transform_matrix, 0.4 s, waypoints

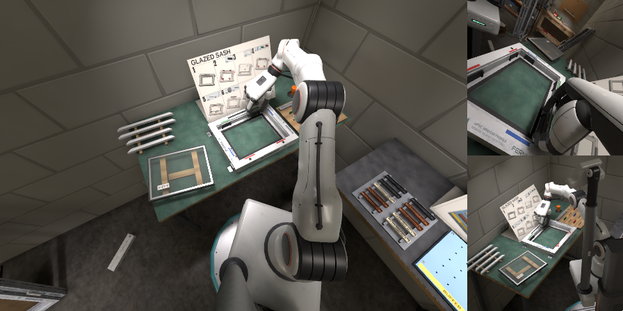R 634 266 40, -2 1 -100, -74 67 2, 34, tips 21 28 177, 21 105 178, 9 63 94, -14 58 83, -31 58 75. Base. Camera 5 179 698, 46 15 -88, 32 -95 0
matrix: -0.671 -0.741 -0.024 0.634 -0.742 0.671 0.006 0.266 0.011 0.022 -1.000 0.040; gripper: 0.034; thumb: 0.021 0.028 0.177; index: 0.021 0.105 0.178; middle: 0.009 0.063 0.094; ring: -0.014 0.058 0.083; little: -0.031 0.058 0.075
base: 0.000 0.000 0.000

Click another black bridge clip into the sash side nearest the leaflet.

matrix: -0.631 -0.775 0.002 0.601 -0.775 0.631 0.011 0.269 -0.010 0.005 -1.000 0.038; gripper: 0.037; thumb: 0.022 0.025 0.176; index: 0.021 0.104 0.178; middle: 0.009 0.063 0.095; ring: -0.014 0.059 0.083; little: -0.031 0.058 0.076
